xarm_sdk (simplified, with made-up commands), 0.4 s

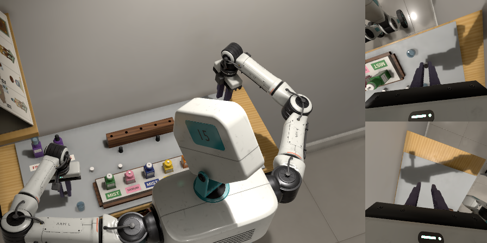R 569 -289 159, 0 0 -100, -99 -16 0, 36. L 407 382 63, 0 0 -100, 17 99 0, 15. Base. Camera -544 404 1728, 54 -26 -80, -35 -94 7
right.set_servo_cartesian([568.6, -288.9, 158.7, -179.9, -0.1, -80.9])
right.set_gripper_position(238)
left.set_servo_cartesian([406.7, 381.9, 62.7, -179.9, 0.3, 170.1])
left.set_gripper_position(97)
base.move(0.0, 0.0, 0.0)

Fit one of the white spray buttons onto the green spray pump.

right.set_servo_cartesian([568.8, -289.1, 158.5, -179.9, -0.1, -80.9])
left.set_servo_cartesian([404.2, 309.3, 117.0, -179.9, 0.1, 170.0])
left.set_gripper_position(50)
base.move(0.0, 0.2, 0.0)
